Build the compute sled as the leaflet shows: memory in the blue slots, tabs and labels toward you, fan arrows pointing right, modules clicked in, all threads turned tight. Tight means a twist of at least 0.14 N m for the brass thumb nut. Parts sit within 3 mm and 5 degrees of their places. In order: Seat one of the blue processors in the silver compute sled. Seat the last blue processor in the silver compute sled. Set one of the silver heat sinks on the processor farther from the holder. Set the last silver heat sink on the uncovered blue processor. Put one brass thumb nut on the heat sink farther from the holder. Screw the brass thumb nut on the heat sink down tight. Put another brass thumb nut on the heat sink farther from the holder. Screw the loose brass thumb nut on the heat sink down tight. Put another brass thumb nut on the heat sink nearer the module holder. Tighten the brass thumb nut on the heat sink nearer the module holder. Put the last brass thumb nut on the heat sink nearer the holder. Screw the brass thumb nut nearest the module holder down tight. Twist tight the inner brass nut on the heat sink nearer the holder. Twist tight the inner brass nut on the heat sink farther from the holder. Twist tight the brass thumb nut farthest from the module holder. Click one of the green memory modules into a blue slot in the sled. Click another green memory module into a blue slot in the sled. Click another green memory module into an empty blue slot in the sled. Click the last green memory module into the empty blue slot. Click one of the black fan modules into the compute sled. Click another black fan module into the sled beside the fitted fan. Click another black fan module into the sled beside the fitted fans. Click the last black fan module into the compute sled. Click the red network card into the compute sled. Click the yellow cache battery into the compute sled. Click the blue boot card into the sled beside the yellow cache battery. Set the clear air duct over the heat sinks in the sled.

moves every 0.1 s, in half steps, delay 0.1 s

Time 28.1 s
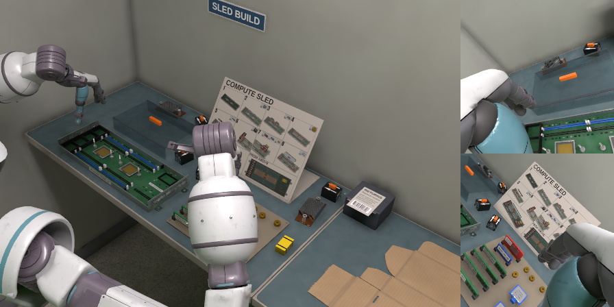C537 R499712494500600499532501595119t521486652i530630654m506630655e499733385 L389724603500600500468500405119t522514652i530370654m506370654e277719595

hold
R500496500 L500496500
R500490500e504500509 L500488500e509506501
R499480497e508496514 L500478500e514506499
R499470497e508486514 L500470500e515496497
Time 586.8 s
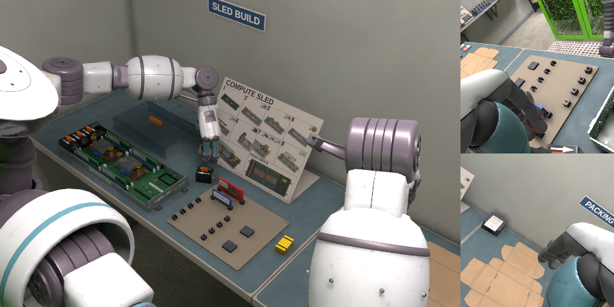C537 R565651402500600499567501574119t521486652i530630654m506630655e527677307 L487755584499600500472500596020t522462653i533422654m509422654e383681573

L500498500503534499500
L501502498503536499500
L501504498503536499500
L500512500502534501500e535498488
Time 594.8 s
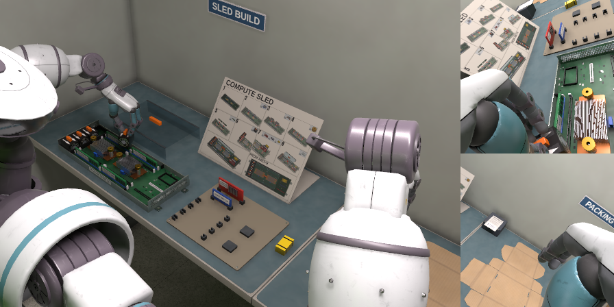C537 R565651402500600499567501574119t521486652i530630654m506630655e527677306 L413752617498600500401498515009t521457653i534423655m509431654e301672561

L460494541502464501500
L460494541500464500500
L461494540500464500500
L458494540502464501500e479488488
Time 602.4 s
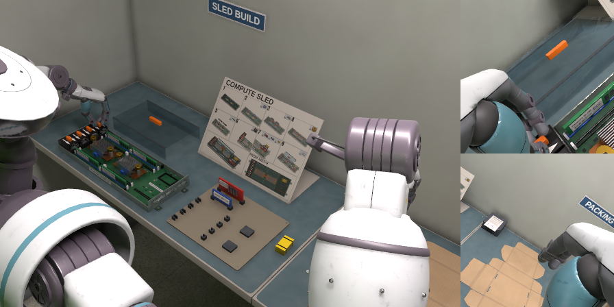C537 R565651402500600499567501574119t521486652i530630654m506630655e527677307 L381767649505600500418504442005t523455652i534427654m509432654e290672555

hold
L500502500t500491498i499503499m500505498
L500504500t500497499i500501499m500502499
Lt500501500i500499500m500499500
hold
L500500500t500501500i500499500m500499500
L500496500t500501500i500499500m500499500
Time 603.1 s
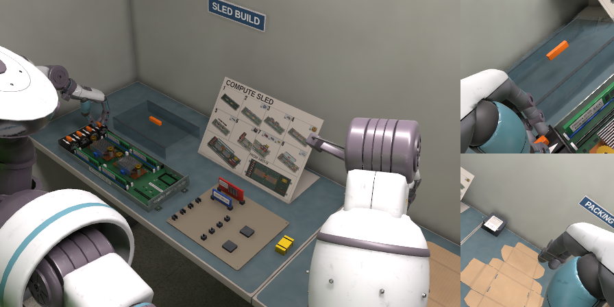C537 R565651402500600499567501574119t521486652i530630654m506630655e527677307 L381767650505600500419504442008t523456653i534426654m509431655e290672555

L500486500t500502500i500498500m500498500
L504474498
L517460487i500499500m500497500
L536454474500498500500t499501500i500501500m500495500
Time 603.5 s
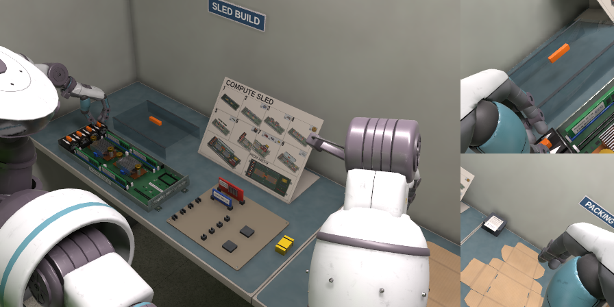C537 R565651402500600499567501574119t521486652i530630654m506630655e527677307 L382762649505600500419504442012t523459653i534424654m509429655e289671554

L558464460500496500500
L576482449500496500500i500500501
L586494443500496500500t499501501
L586498443500496500500e520496514
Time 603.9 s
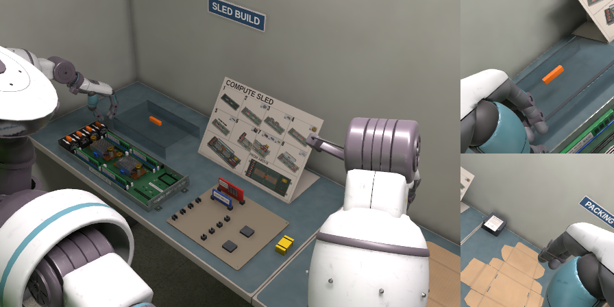C537 R565651402500600499567501574119t521486652i530630654m506630655e527677307 L393756641505600500420504440014t522459653i534424654m509424655e289670554

L584500442501496498500e523494516
L584498442501496498500
L583500440500496500500
L585498441500496500500
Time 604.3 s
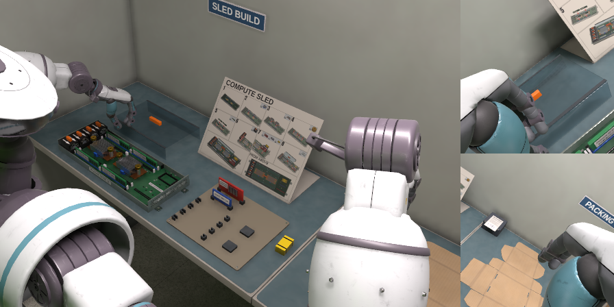C537 R565651402500600499567501574119t521486652i530630654m506630655e527677306 L413755627505600501422505437016t521460654i534424655m509424655e295670558

L586498443501496498500
L584500442501496498500
L582500441502496501500e549504526
L584496442502496501500e557504529
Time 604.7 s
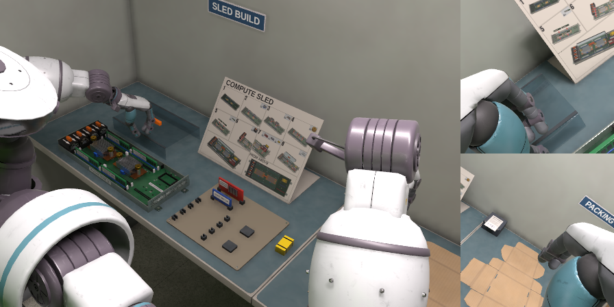C537 R565651402500600499567501574119t521486652i530630654m506630655e527677307 L430755616506600502424506435016t521460654i534424655m509424655e302672562

L586496443500496500500e560508528
L585500441500496500500e563512527
L584498442501496498500e567512525
L584498442503496499500e572512523
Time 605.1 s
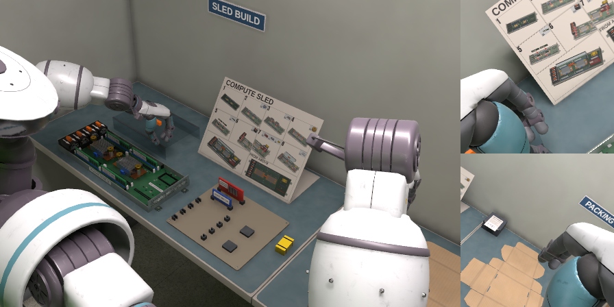C537 R565651402500600499567501574119t521486652i530630654m506630655e527677307 L448754604505600503426506433016t521460654i534424655m509424655e315673568

L584498442502496501500e578512522
L583502440500496500500e580514521
L584498442501496498500e582514518
L584498442503496499500e586514515
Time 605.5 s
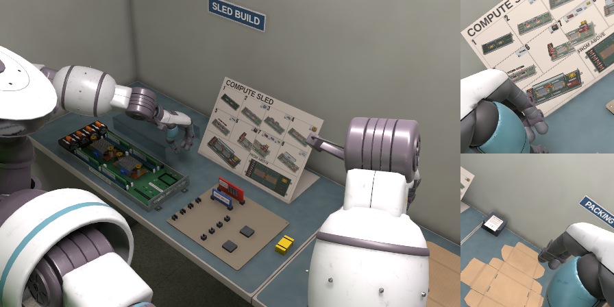C537 R565651402500600499567501574119t521486652i530630654m506630655e527677307 L466754591506600504429507430016t521460654i534424655m509424655e331676573

L586496443502496501500e592512512
L584500442502496501500e594514508
L584500442503496499500e595514504
L581504443501496498500e595516500
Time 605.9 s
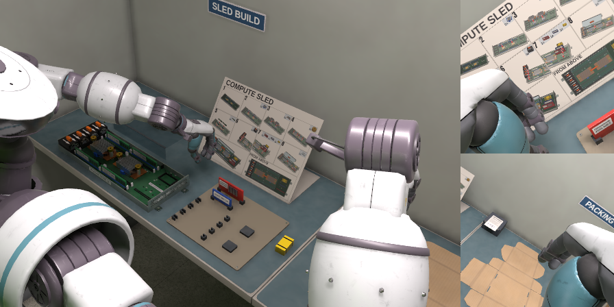C537 R565651402500600499567501574119t521486652i530630654m506630655e527677307 L485753579505600505431508428016t521460654i534424655m509424655e351679575

L574514448500496500500e588518496
L562522457e576520493
L539528472503498499500e549520491
L517528487
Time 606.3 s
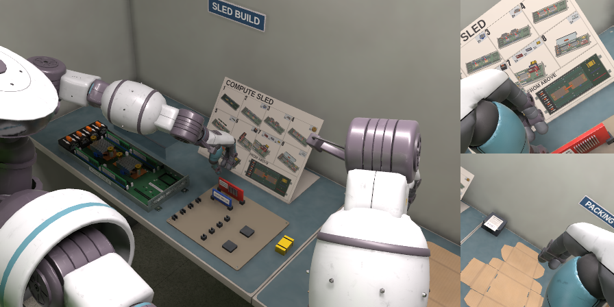C537 R565651402500600499567501574119t521486652i530630654m506630655e527677307 L502757567505600506433508426016t521460654i534424655m509424655e372684574

L505516496
hold
hold
hold
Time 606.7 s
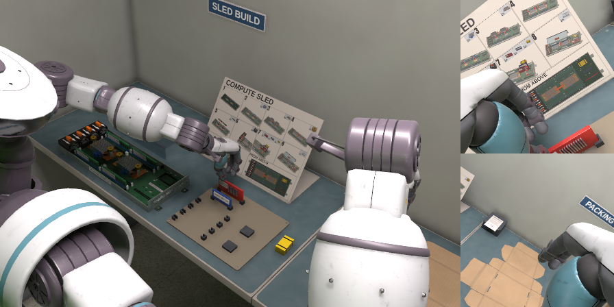C537 R565651402500600499567501574119t521486652i530630654m506630655e527677307 L503760566505600507434509426016t521460654i534424655m509424655e373685574

L503506495497500501500
L506514490495500501500
L506518490496502502500
L504520493
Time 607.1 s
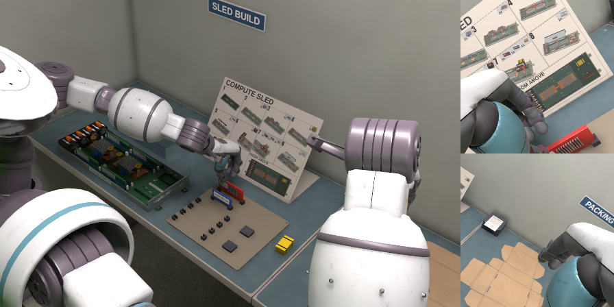C537 R565651402500600499567501574119t521486652i530630654m506630655e527677306 L504761565505600505433507426016t521460654i534424655m509424655e374686574

L502518497499500502500
L501516498
L500510500
L500508500
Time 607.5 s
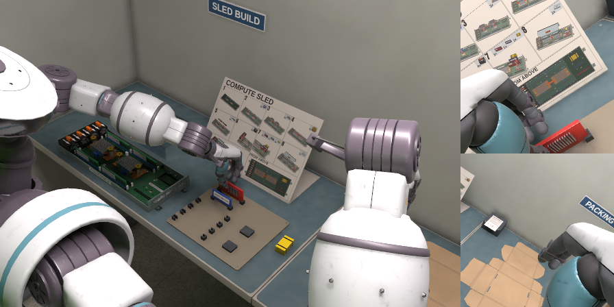C537 R565651402500600499567501574119t521486652i530630654m506630655e527677307 L505765564504600504433505426016t521460654i534424655m509424655e375688573

L500504500
hold
hold
Lt500497500i500503500m500502500
Lt500493500i500506500m500505500
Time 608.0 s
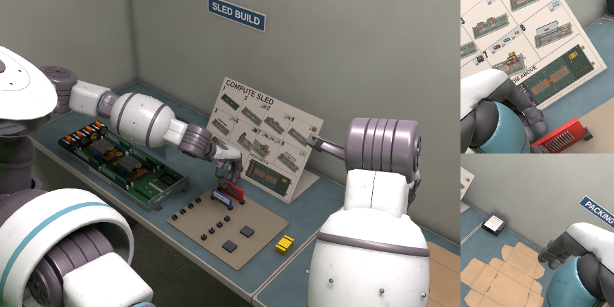C537 R565651402500600499567501574119t521486652i530630654m506630655e527677306 L505766564504600504433505426016t521460654i534424655m509424655e375688573

Li500507500m500505500
Lt500494500i500507500m500505500
Lt500494500i500507500m500505500
Lt500499499i500502499m500505500
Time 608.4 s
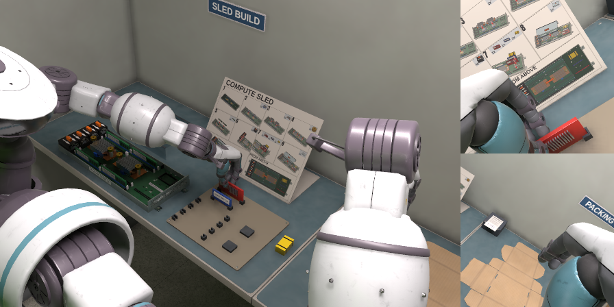C537 R565651402500600499567501574119t521486652i530630654m506630655e527677306 L505766564504600504433505426004t521454654i534430656m509429655e375688573

Lt500496498i499504498m500501499
Lt501484495i498509497m500505497
Lt503473490i497514495m499509495
Lt504466486i496517493m499513493
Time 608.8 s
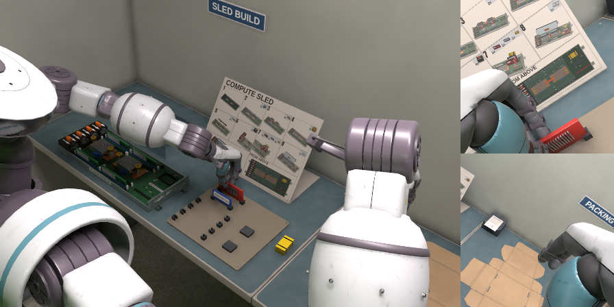C537 R565651402500600499567501574119t521486652i530630654m506630655e527677307 L505766564504600504433505426001t521453654i534432656m509432654e375688573

Lt504468486
Li495518492
hold
Li496518493
hold
L500498500
L500492500
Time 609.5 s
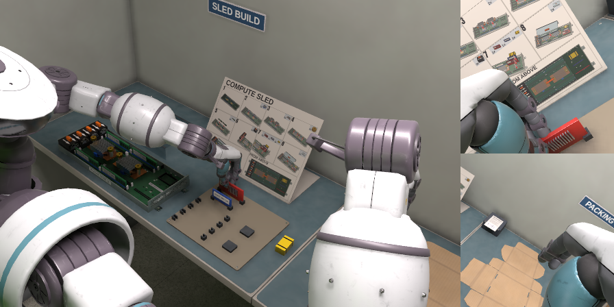C537 R565651402500600499567501574119t521486652i530630654m506630655e527677307 L505766564504600504433506426000t522452653i535432656m510432654e375688573

L500482500
L500466500e497478505
L500456500e498472508
L500460500e497476505
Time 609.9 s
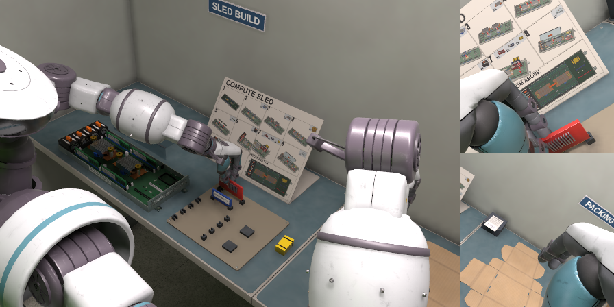C537 R565651402500600499567501574119t521486652i530630654m506630655e527677307 L505760564504600504433506426000t521452653i535433655m510431654e375685574

L500474500
L502484501
hold
L500500500
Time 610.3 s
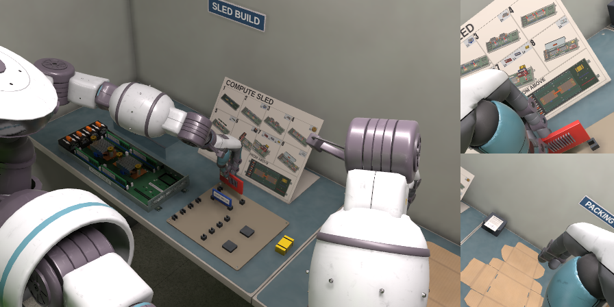C537 R565651402500600499567501574119t521486652i530630654m506630655e527677307 L505756564504600504433505426000t521452653i535433655m510431654e375683574

hold
hold
hold
L493490500
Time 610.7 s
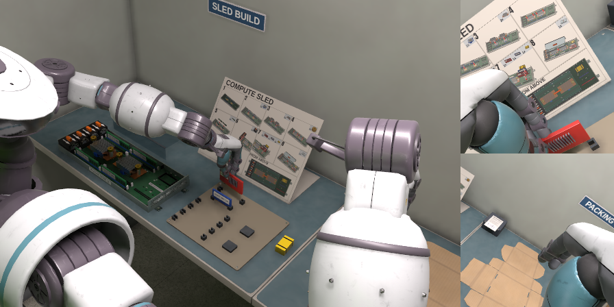C537 R565651402500600499567501574119t521486652i530630654m506630655e527677307 L505756564504600504433505426000t521452653i535433655m510431654e375683574

L481482501
L458480501498500499500
L434486499
L412492500e420486507
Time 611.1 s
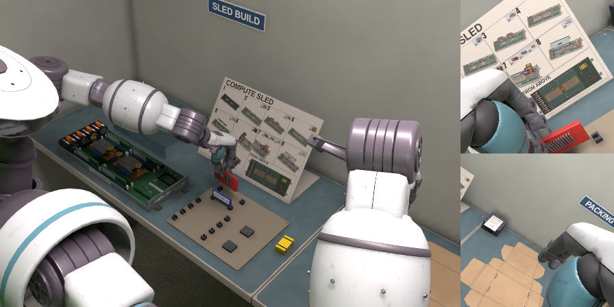C537 R565651402499600499567501574119t521486652i530630654m506630655e527677307 L498753564504600504433505426000t521452653i535433655m510431654e370682575

L402496498499500502500t505468487m497514493e410484503
L399498499e404488498
L401496500e400490493
L399498499496500502500e400490489
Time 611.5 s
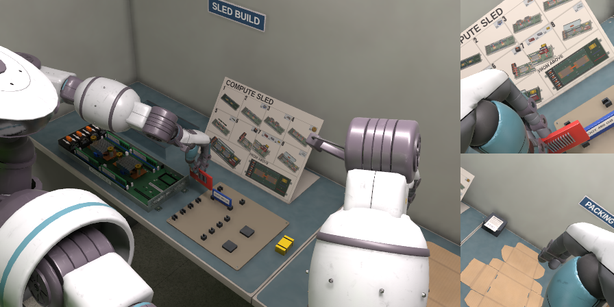C537 R565651402500600499567501574119t521486652i530630654m506630655e527677307 L477752564504600504433506426000t521452654i535433655m509431654e350679575

L399500499e399490483
L400498502e397486478
L399500499e398486473
L399504499498500503500e398488469
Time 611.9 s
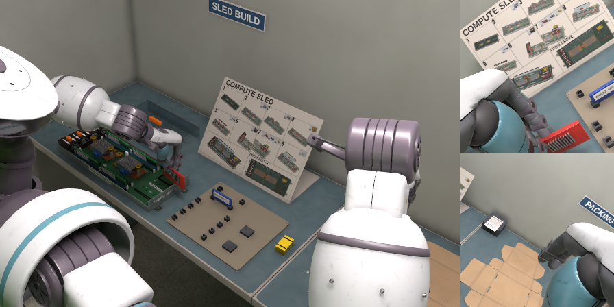C537 R565651402499600499567501574119t521486652i530630654m506630655e527677307 L452752564503600503433504426000t521452654i535433655m508431654e322676570

L403508499e404492463
L417518500e417492464
L434532499
L462534501
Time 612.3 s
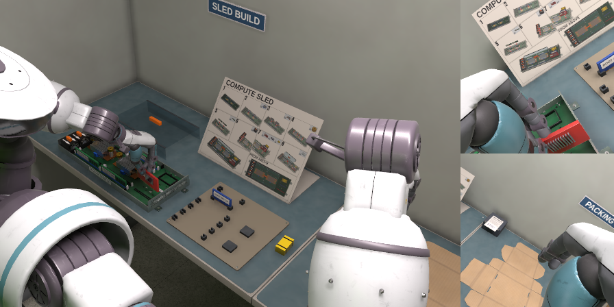C537 R565651402500600499567501574119t521486652i530630654m506630655e527677307 L436755564502600502433503426000t521452654i535433655m508431654e307675564

L486530501
L500516500
hold
hold
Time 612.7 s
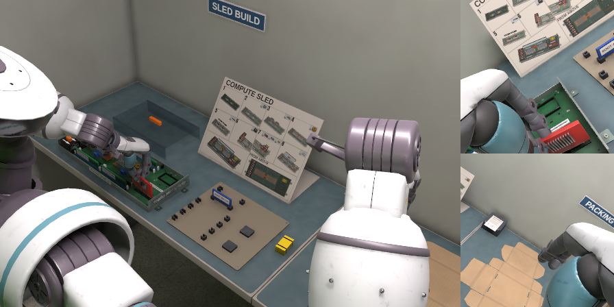C537 R565651402499600499567501574119t521486652i530630654m506630655e527677307 L432760564502600502433503426000t521452654i535433655m508431654e303676562

L500498500
hold
hold
L500502500500496500500
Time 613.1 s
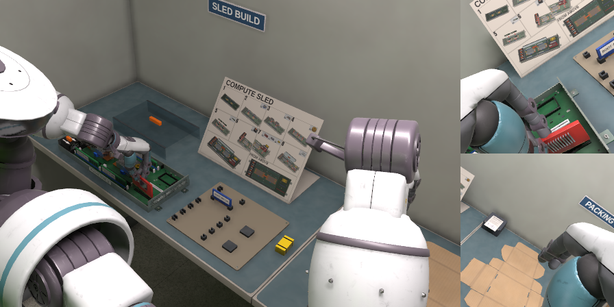C537 R565651402500600499567501574119t521486652i530630654m506630655e527677307 L432760564502600502433503426000t521452654i535433655m508431654e303676562

L500506500501492498500
L498510499503490495500t507468486i495518492
L498512499503490495500
L498512499
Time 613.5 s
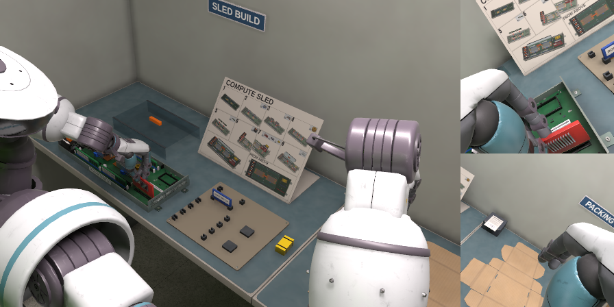C537 R565651402500600499567501574119t521486652i530630654m506630655e527677307 L432762564504600503437505422000t521452654i536434655m508431654e303677562

L500510500
L500510500
L500510500
L500508500
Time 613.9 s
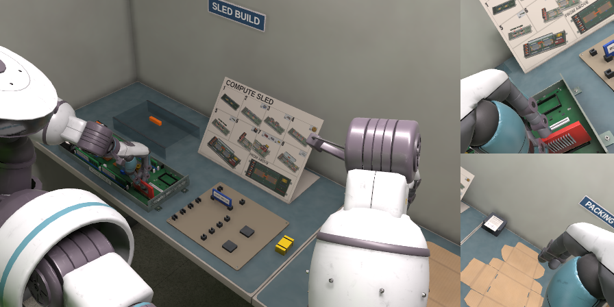C537 R565651402500600499567501574119t521486652i530630654m506630655e527677307 L432764564504600504439506421000t521452654i536434655m508431655e304679562

L500506500
L500506500
L500508500
L501510498
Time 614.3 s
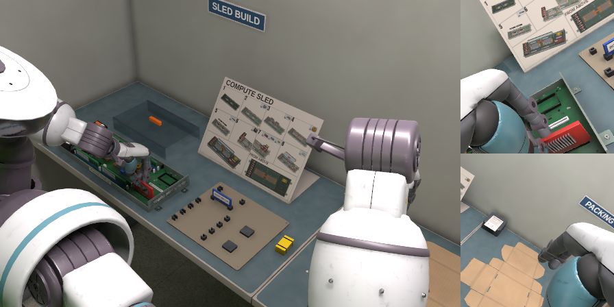C537 R565651402500600499567501574119t521486652i530630654m506630655e527677307 L432765564504600504439506421000t521452654i536434655m508431655e304679562

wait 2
L500504500
L500496500
L500496500
L499496502
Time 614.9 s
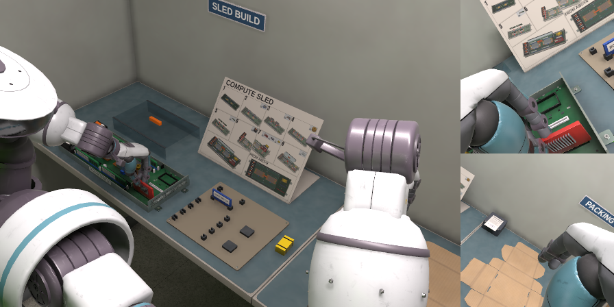C537 R565651402499600499567501574119t521486652i530630654m506630655e527677307 L432765563504600504439506421000t521453654i536434655m508431655e304679562

hold
hold
L500498500t507468486i493518492
hold
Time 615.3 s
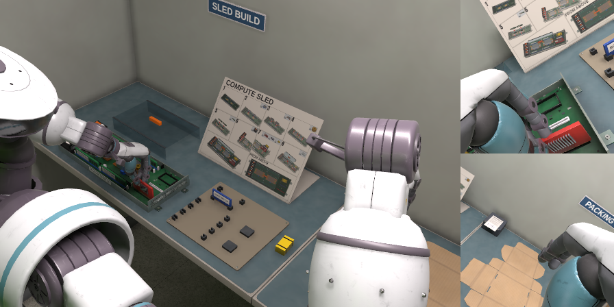C537 R565651402500600499567501574119t521486652i530630654m506630655e527677307 L432764564504600504439506421000t521453654i536434655m508431655e304679562

L500500500
L500504500
L500506500
L500506500
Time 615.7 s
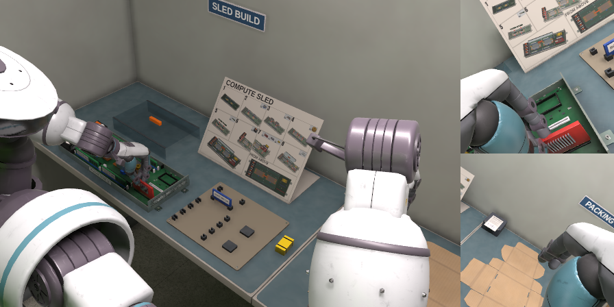C537 R565651402500600499567501574119t521486652i530630654m506630655e527677307 L432765564504600504439506421000t521452654i535434655m508431655e304679562

L500508500
L500506500
L497508501
hold
